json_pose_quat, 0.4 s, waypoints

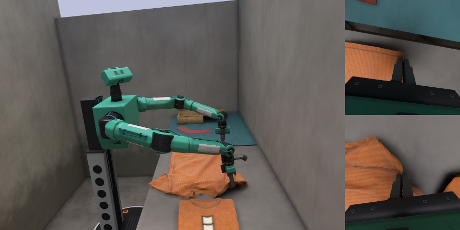R 762 -300 59, 15 1 -99, 8 -100 0, 3. L 763 283 61, 1 1 -100, 100 0 1, 4. Base. Camera 615 -1558 840, -12 95 -28, 99 10 -8
{"right": {"position": [0.762, -0.300, 0.059], "rotation": [0.001, -0.996, -0.042, -0.075], "gripper": 0.003}, "left": {"position": [0.763, 0.283, 0.061], "rotation": [0.001, 0.706, 0.708, 0.006], "gripper": 0.004}, "base": [0.000, 0.000, 0.000]}

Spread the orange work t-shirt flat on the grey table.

{"right": {"position": [0.763, -0.302, 0.057], "rotation": [0.001, -0.997, -0.034, -0.074], "gripper": 0.000}, "left": {"position": [0.765, 0.285, 0.059], "rotation": [0.001, 0.706, 0.708, 0.007], "gripper": 0.000}}
